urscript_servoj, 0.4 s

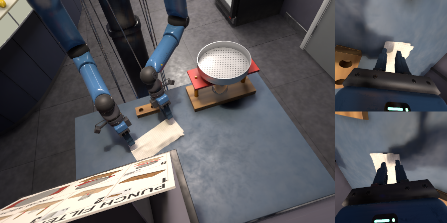R joints -14 -13 101 2 -64 -96, 431 -121 46, 40 14 -91, -86 -30 -42, 25. L joints -41 -16 105 -22 -77 -27, 359 80 50, 39 14 -91, 86 31 42, 25. Torso joints 813. Base. Camera 872 53 886, -54 3 -84, 26 95 -13
servoj([-0.2389, -0.2294, 1.7691, 0.0431, -1.1092, -1.6836]) # right
rq_move(187) # right
servoj([-0.7153, -0.2772, 1.8243, -0.3805, -1.3403, -0.4629]) # left
rq_move(186) # left
set_torso([0.813])
set_base([0.000, 0.000, 0.0000])

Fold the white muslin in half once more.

servoj([-0.3709, -0.1832, 1.8021, -0.0768, -1.2906, -1.1979]) # right
rq_move(146) # right
servoj([-0.5569, -0.2952, 1.8580, -0.1659, -1.2565, -0.9429]) # left
rq_move(146) # left
